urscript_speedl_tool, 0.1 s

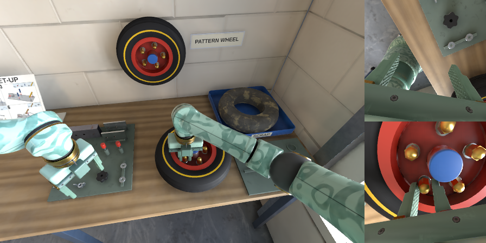R 11 572 351, 0 100 0, 100 0 6, 24. L -276 486 224, 0 100 0, 51 0 86, 87. Base. Head -9 47. Camera 673, 0 73 68, 100 0 0

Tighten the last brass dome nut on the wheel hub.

speedl(in_tool([0.005, 0.000, -0.004, 0.01, 0.01, -2.26]), a=5) # right
rq_move(200) # right
speedl(in_tool([0.000, 0.000, 0.000, 0.00, 0.00, 0.00]), a=5) # left
rq_move(54) # left
set_base([0.000, 0.000, 0.00])
set_head([0.00, 0.00])
